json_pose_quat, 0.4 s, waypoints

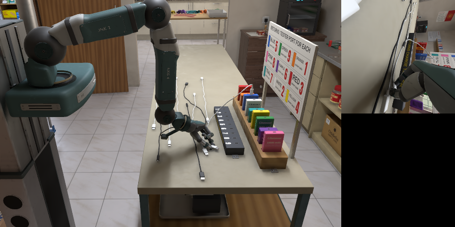R 579 128 13, 63 -36 -69, 51 86 1, 4, tips 15 33 125, 16 59 127, 6 43 67. Base. Camera 444 -826 639, -2 89 -45, 100 2 -1
{"arm": {"position": [0.579, 0.128, 0.013], "rotation": [0.382, 0.243, 0.886, -0.097], "gripper": 0.004, "thumb": [0.015, 0.033, 0.125], "index": [0.016, 0.059, 0.127], "middle": [0.006, 0.043, 0.067]}, "base": [0.000, 0.000, 0.000]}

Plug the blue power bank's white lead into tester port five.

{"arm": {"position": [0.578, 0.127, 0.009], "rotation": [0.431, 0.212, 0.871, -0.104], "gripper": 0.000, "thumb": [0.017, 0.040, 0.123], "index": [0.017, 0.052, 0.124], "middle": [0.006, 0.044, 0.066]}}
